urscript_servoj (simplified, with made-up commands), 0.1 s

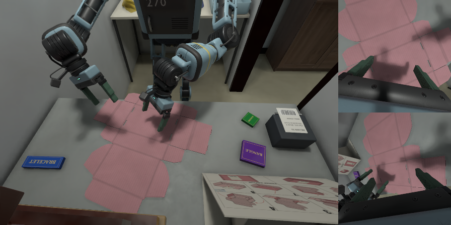R joints 70 30 -35 86 63 -88 50, 605 -197 950, 26 41 -88, -25 -85 -47, 110. L joints 77 3 -56 62 49 -74 -6, 617 -27 863, 25 -33 -91, -78 -62 1, 110. Torso joints 459. Base. Camera 980 89 1390, -60 -8 -80, -8 100 -4
right: servoj([1.2247, 0.5281, -0.6082, 1.4923, 1.1042, -1.5299, 0.8786])
right: rq_move(0)
left: servoj([1.3451, 0.0523, -0.9752, 1.0842, 0.8522, -1.2912, -0.1033])
left: rq_move(0)
set_torso([0.459])
set_base([0.000, 0.000, 0.0000])

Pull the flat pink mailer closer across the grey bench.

right: servoj([1.1833, 0.5162, -0.6195, 1.4612, 1.0792, -1.4744, 0.8471])
left: servoj([1.3235, 0.0507, -0.9782, 1.0481, 0.8463, -1.2509, -0.1314])
set_base([0.000, 0.000, 0.0001])
